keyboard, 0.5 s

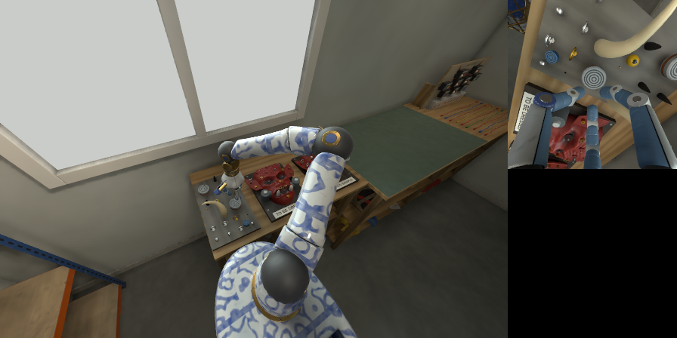R -87 634 453, 0 100 1, -44 -1 90, 27, tips 0 -22 147, 19 11 146, -18 11 146. Base. Camera 1612, 0 72 69, 100 0 0

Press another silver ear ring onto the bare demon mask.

> a42 f38 s77 e1
